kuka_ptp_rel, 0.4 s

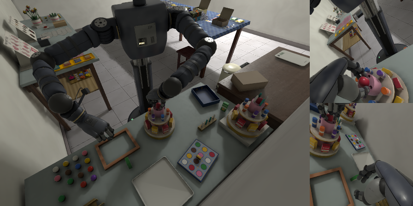R joints 67 70 -72 91 105 -56 -40, 541 -350 194, 0 0 -100, 61 79 0, 24, tips 15 27 125, 24 67 125, 6 66 125, -10 40 66, -22 39 59. L joints 81 1 -89 61 118 -93 -99, 464 -69 195, 0 0 -100, 94 35 0, 23, tips 17 -28 125, 25 -65 126, 7 -65 125, -10 -42 57, -22 -42 52. Torso joints 759. Base. Camera 936 -235 740, -66 21 -73, 35 94 -5

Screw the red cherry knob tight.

R: PTP_REL {A1 -0.02, A2 -0.04, A3 0.00, A4 -0.09, A5 0.04, A6 -0.01, A7 -0.07}
R: GRIP(24.3)
L: PTP_REL {A1 -1.37, A2 7.71, A3 1.90, A4 10.86, A5 -1.99, A6 12.82, A7 19.02}
L: GRIP(18.6)
L: SET_thumb({thumb_x -0.8, thumb_y -2.6, thumb_z -0.1})
L: SET_index({index_x -1.3, index_y 7.4, index_z 0.1})
L: SET_middle({middle_x 0.0, middle_y 1.3, middle_z 0.0})
L: SET_ring({ring_x 0.0, ring_y 2.1, ring_z 8.9})
L: SET_little({little_x 0.7, little_y 3.0, little_z 6.9})
